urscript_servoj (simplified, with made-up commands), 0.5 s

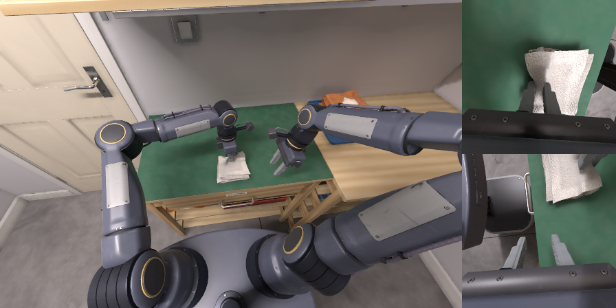R joints 40 11 39 118 -11 58 -83, 349 -208 916, -7 30 -95, 100 -1 -7, 41. L joints 4 73 64 83 -68 85 -14, 458 -58 845, -10 -8 -99, -99 -7 11, 13. Torso joints 446. Base. Head -7 54. Camera 45 -10 1450, 58 -7 -81, -12 -99 0
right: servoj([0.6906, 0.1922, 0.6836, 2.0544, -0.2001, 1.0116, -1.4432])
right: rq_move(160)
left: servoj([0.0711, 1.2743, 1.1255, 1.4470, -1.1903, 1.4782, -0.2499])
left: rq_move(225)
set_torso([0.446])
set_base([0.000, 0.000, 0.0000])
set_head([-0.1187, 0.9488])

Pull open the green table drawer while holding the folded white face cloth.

right: servoj([0.6904, 0.1943, 0.6828, 2.0556, -0.2019, 1.0091, -1.4424])
left: servoj([0.0525, 1.1746, 1.1796, 1.5079, -1.1363, 1.5256, -0.2107])
left: rq_move(238)
set_base([0.000, 0.000, 0.0001])
